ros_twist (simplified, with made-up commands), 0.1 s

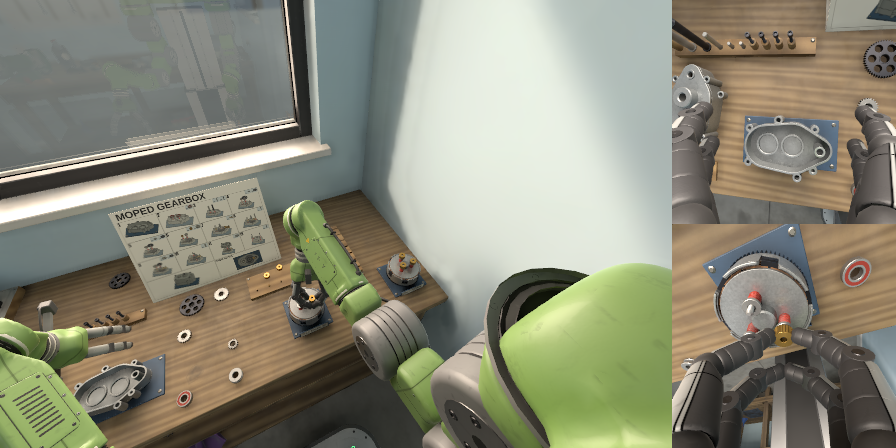R 450 -112 108, -30 10 -95, -33 -94 0, 12, tips 18 -14 146, 18 14 146, -18 6 142, -18 -5 142. L 512 393 165, 40 14 -91, 3 -99 -15, 126, tips 18 74 147, 18 -74 147, -18 -74 147, -18 74 147. Base. Camera 108 -32 769, 63 -28 -72, -41 -91 0

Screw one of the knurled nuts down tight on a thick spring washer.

right_twist: {linear: {x: 0.032, y: 0.027, z: -0.008}, angular: {x: -0.01, y: -0.01, z: -2.27}}
right_gripper: {position: 0.000}
right_thumb: {thumb_x: 0.000, thumb_y: -0.018, thumb_z: 0.001}
right_index: {index_x: 0.000, index_y: 0.009, index_z: 0.000}
right_middle: {middle_x: 0.000, middle_y: 0.009, middle_z: 0.000}
right_ring: {ring_x: 0.000, ring_y: 0.000, ring_z: 0.000}
left_twist: {linear: {x: -0.003, y: -0.003, z: 0.003}, angular: {x: 0.00, y: 0.00, z: 0.00}}
left_gripper: {position: 0.126}
left_thumb: {thumb_x: 0.000, thumb_y: 0.000, thumb_z: 0.000}
left_index: {index_x: 0.000, index_y: 0.000, index_z: 0.000}
left_middle: {middle_x: 0.000, middle_y: 0.000, middle_z: 0.000}
left_ring: {ring_x: 0.000, ring_y: 0.000, ring_z: 0.000}
cmd_vel: {linear: {x: 0.000, y: 0.000}, angular: {z: 0.00}}
